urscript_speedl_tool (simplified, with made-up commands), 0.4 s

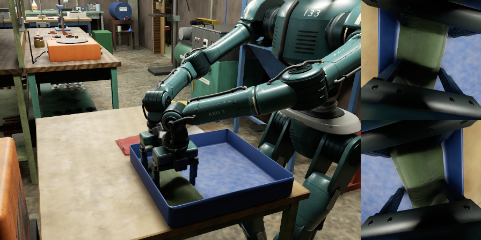R -44 497 853, 8 100 -6, -91 5 -40, 93. L -7 498 767, 0 100 10, 92 -4 38, 93. Base. Camera 518, 1 37 93, 100 -2 0

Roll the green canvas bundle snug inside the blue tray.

right: speedl(in_tool([0.001, -0.008, -0.008, -0.28, -0.01, -0.03]), a=5)
right: rq_move(53)
left: speedl(in_tool([-0.001, 0.010, -0.012, 0.26, 0.00, 0.04]), a=5)
left: rq_move(53)
set_base([0.000, 0.000, 0.000])
